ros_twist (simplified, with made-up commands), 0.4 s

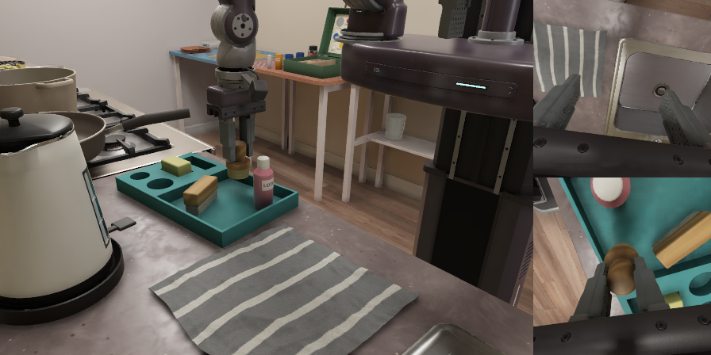R 335 -253 1002, 0 0 -100, 100 -1 0, 30. L 365 194 1248, 0 0 -100, 0 100 0, 94. Base. Camera 759 354 1276, -58 -71 -41, -78 63 0

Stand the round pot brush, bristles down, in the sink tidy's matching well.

right_twist: {linear: {x: 0.076, y: -0.050, z: 0.062}, angular: {x: 0.00, y: -0.01, z: -0.22}}
right_gripper: {position: 0.024}
left_twist: {linear: {x: -0.001, y: 0.001, z: 0.000}, angular: {x: 0.00, y: 0.00, z: 0.00}}
left_gripper: {position: 0.094}
cmd_vel: {linear: {x: 0.000, y: 0.000}, angular: {z: 0.000}}
